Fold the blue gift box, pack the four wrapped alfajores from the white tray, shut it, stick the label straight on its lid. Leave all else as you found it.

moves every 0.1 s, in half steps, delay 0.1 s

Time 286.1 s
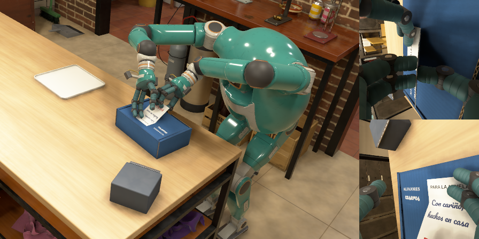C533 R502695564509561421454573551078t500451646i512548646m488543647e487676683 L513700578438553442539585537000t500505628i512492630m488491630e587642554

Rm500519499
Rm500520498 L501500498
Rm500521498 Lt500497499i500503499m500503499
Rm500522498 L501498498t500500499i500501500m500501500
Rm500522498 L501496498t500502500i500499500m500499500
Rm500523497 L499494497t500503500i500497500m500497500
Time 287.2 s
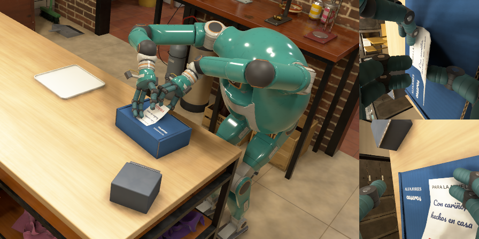C533 R502694563509561421454573551079t500451646i512548646m488545647e487676683 L513699578438553442539585537016t500517630i512484630m488484630e588642554

Rm500526496 L508502507
L516504514t500502499
Rm500527496 L524506521
L528504527t500500499
L533500533
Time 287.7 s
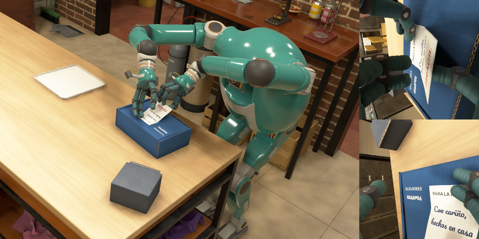C533 R502694564509561421454573551080t500451646i512548646m488547646e486676683 L516699580439553442538585537019t500520630i512484631m488484630e587641555

Rm500526496 L528498529t500500499
Lt500499499
Lt500498499
hold
Lt500498500
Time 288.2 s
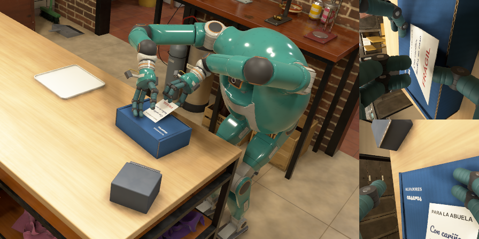C533 R502694564509561421454573551080t500451646i512548646m488548646e487676683 L521698585438553442539585537018t500519628i512484631m488484630e586641556

hold
Lt500498501
L497502501
Rm500526496
hold
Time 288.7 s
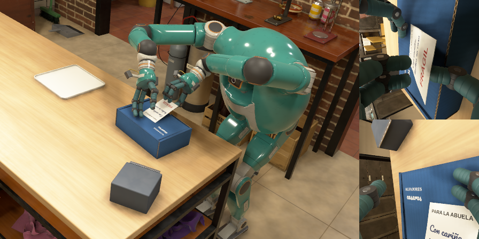C533 R502694564509561421454573551080t500451646i512548646m488548646e486676683 L521698585438553442539585537016t500517629i512484631m488484630e586641557

hold
R498508499t500492500i500508500m500535493 Li500505500m500504500
R498492499t500483500i500516500m500544489 Lt500501500
R492480499504498499500t500483500i500517500m500547486 Li500505500m500504500
R484478498509494499500i500513500m500541485 L498500499i500505500m500505500
R484486496511492498500t500492500i500507500 Li500505500
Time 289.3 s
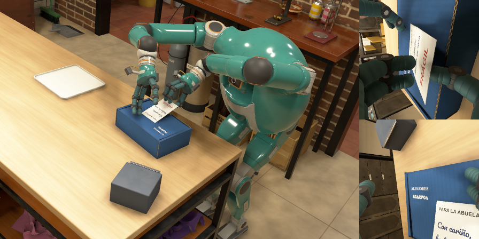C533 R501689563511563423453572552122t500433646i512566647m488579643e487673680 L521699585438553442539585537011t500518629i512489631m488489630e586641557

R491492497512490496500t500495500m500517491 Li500505500m500505500
R495492496514488497500t500498500m500506497 Li500505500m500505500
R497490497514486497500m500495504 Lm500505500
R499490496514486497500m500479511 Lt500497499i500500499m500500499
R499490496511488498500m500478510 L498498499t500495498i500501498m500500498
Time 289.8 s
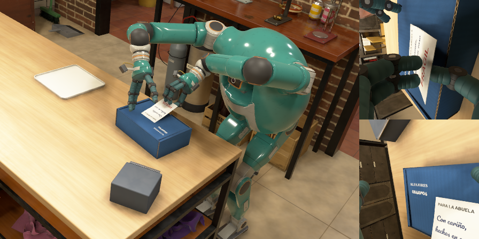C533 R500687562520571432450567555126t500429646i512569647m488591637e488670675 L521699585438553442539585537005t500518629i512495631m488495630e586641557

R499492496511488498500m500482507 L490480492503500497500t500493497i500502497m500501498
R499492496514488497500 L482462485507500492500i500503498
R499494496514488497500 L480456480t500495498i500504499m500504499
R499494496513488498500 L478458479t500496499
R499496496513488498500m500499500 L474464478
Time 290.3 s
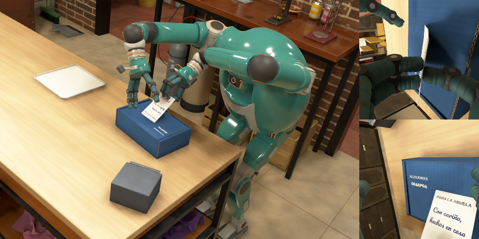C533 R500685561530578445445561557123t500430646i512569647m488570647e492665664 L516690581441558444542582540000t500511627i512497629m488496629e590636555

R501494496514488497500m500499500 L471470475t500496499i500504499m500504499
R499494496514488497500 L469484469
R499494496513488498500 L467496467t500495499i500505498
R499496496513488498500 L478504477t500495498m500504498
R501496496511488498500 Li500505497
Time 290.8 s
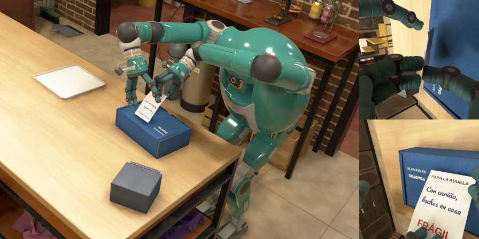C533 R501684561537584460439555558122t500430646i512569647m488569647e499660653 L509686574441558444542582540000t500510628i512498630m488496630e592637553

R501496498507492498500 Lt500495497m500505498
hold
R500500500
hold
hold
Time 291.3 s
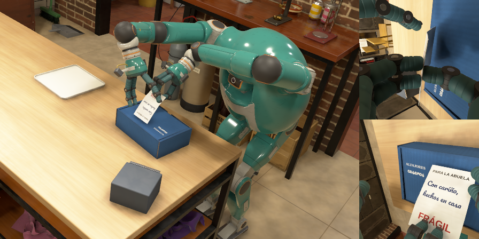C533 R501683560539585464438553557122t500430646i512569647m488569647e502658649 L509686574440558444542582539000t500510628i512498630m488497630e592637553

hold
hold
L501498503
hold
hold
hold
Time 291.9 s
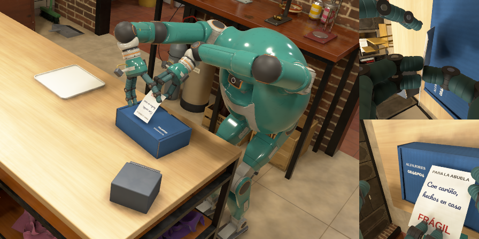C533 R501683560539585464438553557122t500430646i512569647m488569647e502658649 L509686574440557444542582539000t500510628i512498630m488497630e592636553

L499510497
L498520495500502500500
L504526499
R503500499502498501500 L512524509499500502500
R515502501503490503500 L514522514
R527506501504482506500 L514524514497500501500
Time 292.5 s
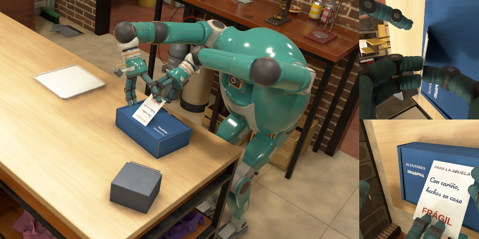C533 R501683560539585464438553557122t500430646i512569647m488569647e502658649 L510691574440557444542582539000t500510628i512498630m488497630e591639553

R533510501504476506500 L513526511497500503500
R534510500504476506500 L513526511
R536512500504476506500 L511528510497500503500
R535514502504476506500 L509526510
R540526502504480506500 L504516506499500502500e494502504
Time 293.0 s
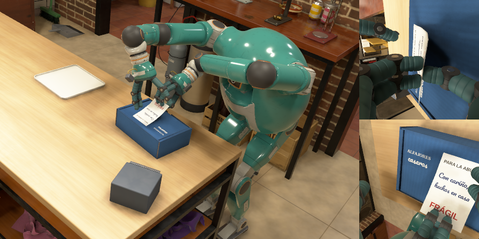C533 R511686561540588477423547544122t500430646i512569647m488569647e506657644 L513698578438554443539584536000t500510628i512498630m488497630e588643554

R542536500503486503500
R527534501501492503500 L496500499
R508526501 L495500496
R500520500 L494500494
R500518500 L493500491
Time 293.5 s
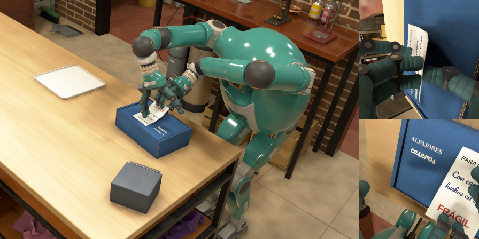C533 R517694561539590482418543537122t500430646i512569647m488569647e506662644 L513699578438553443539585537000t500510628i512498630m488497630e588643554

R500516500 L494500494
R503520499 L496500494
R503526499
R503530499501500496500
R503530499
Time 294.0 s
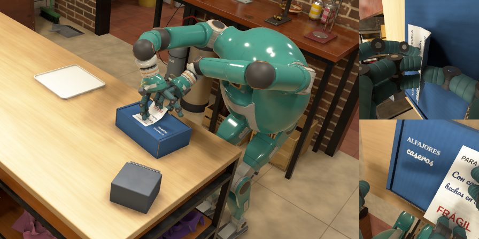C533 R517696561538591482417542537122t500430646i512569647m488568646e506662644 L512700577438554443539584537000t500512629i512497630m488497630e588643553

hold
hold
Rm500502501 L497498497t500495498i500505497m500503498
R503526499 L497496497t500498499i500502499m500501499
Lt500501500i500499500m500499500
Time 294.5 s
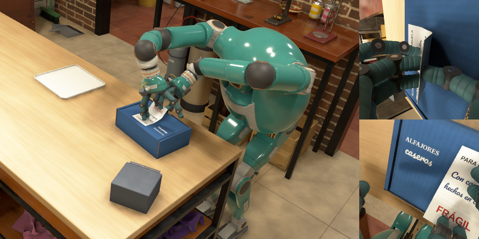C533 R517696561536592483416540538122t500430646i512569647m488568646e506662643 L512700577438554443539584537000t500512629i512497631m488497631e588643553

L498496499t500502499i500498499m500498499
Rm500503500 Lt500502499i500497499m500497500
Lt500502499i500495500m500495500
Lt500506499i500488500m500489500
Lt500504500
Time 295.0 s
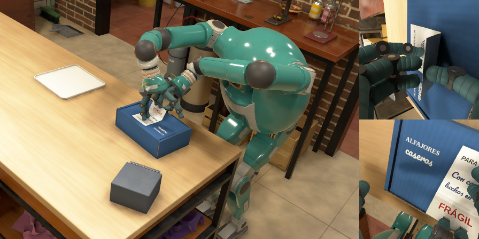C533 R518696561536592483416540538122t500430646i512569646m488569647e506662643 L512699577438553442539585536007t500517629i512493630m488492631e588643554

L500502500t500499500
L503502503t500497500
Rm500503499 L505502504
L506502506
L504502506
